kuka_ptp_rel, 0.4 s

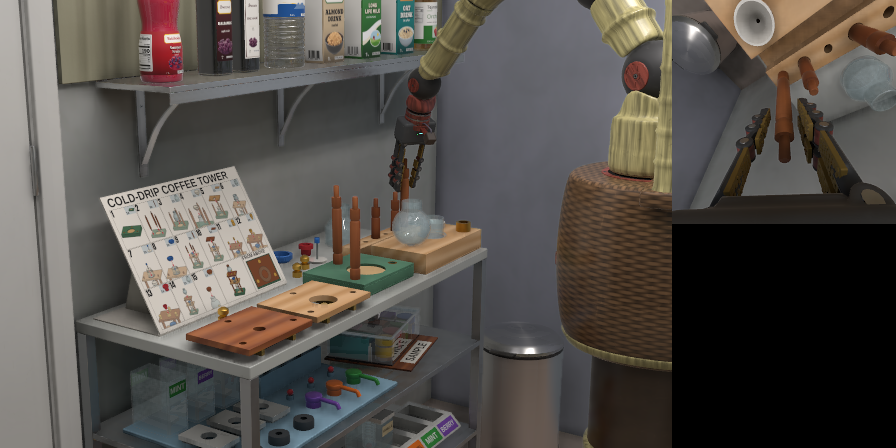R joints 28 40 30 67 -8 23 16, 712 -377 153, 27 -21 -94, 60 80 0, 39. Torso joints 276. Base. Camera -282 1963 657, 44 -87 -24, -89 -45 0

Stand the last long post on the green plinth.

PTP_REL {A1 0.13, A2 0.84, A3 -0.11, A4 -0.62, A5 0.61, A6 -0.12, A7 -0.58}
GRIP(12.9)
